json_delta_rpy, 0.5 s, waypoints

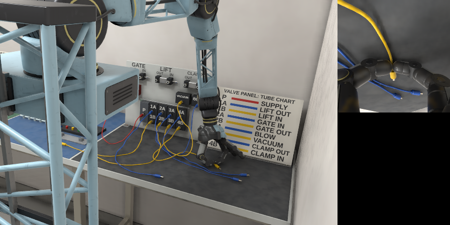R 739 -213 855, -12 -25 -96, 71 -70 9, 0, tips 0 -15 157, 30 124 157, 0 8 160, -30 125 157. Camera -487 -442 1528, 88 33 -34, 37 -93 6

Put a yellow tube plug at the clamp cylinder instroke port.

{"arm": {"position": {"x": 0.3, "y": -1.9, "z": 23.3}, "rotation": {"roll": -0.3, "pitch": -0.2, "yaw": 0.1}, "thumb": {"thumb_x": 0.0, "thumb_y": 5.3, "thumb_z": -1.3}, "index": {"index_x": 0.0, "index_y": -1.0, "index_z": 1.0}, "middle": {"middle_x": 0.0, "middle_y": -8.7, "middle_z": -3.1}, "ring": {"ring_x": 0.0, "ring_y": -1.0, "ring_z": 1.0}}}
